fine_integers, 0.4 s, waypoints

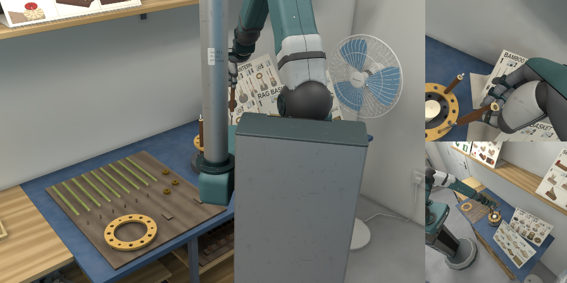R 574 258 1197, 0 0 -100, 90 43 0, 7, tips 15 35 124, 24 55 125, 7 58 125. Base. Camera -846 -12 1764, 85 21 -48, 23 -97 -2
57397,25795,119710,-16818,-26526,63,672,1495,3498,12389,2406,5540,12503,659,5800,12506,0,0,0

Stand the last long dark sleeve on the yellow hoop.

57322,25766,118796,-16676,-26579,1,0,1599,4259,12219,2362,5240,12444,628,5361,12320,-3,1,8
